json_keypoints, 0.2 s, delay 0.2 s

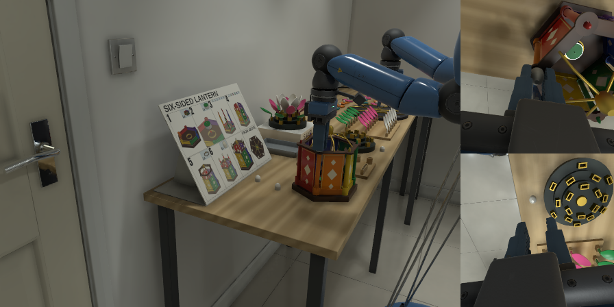R 338 -371 191, 0 1 -100, 100 8 0, 24. L 412 137 164, 0 0 -100, 0 -100 0, 17. Base. Camera 126 1092 489, 48 -81 -34, -86 -51 0
{"right": {"points": [338.5, -371.6, 311.1, 316.2, -372.7, 191.1, 360.5, -369.2, 191.1]}, "left": {"points": [412.3, 136.2, 283.7, 412.1, 118.2, 163.7, 412.1, 154.9, 163.8]}, "base": [0.0, 0.0, 0.000]}

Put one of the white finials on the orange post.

{"right": {"points": [339.1, -371.6, 310.9, 316.7, -372.7, 190.9, 361.0, -369.2, 190.9]}, "left": {"points": [413.3, 136.3, 281.1, 413.4, 113.3, 161.1, 413.4, 160.0, 161.2]}, "base": [0.1, 0.0, 0.000]}
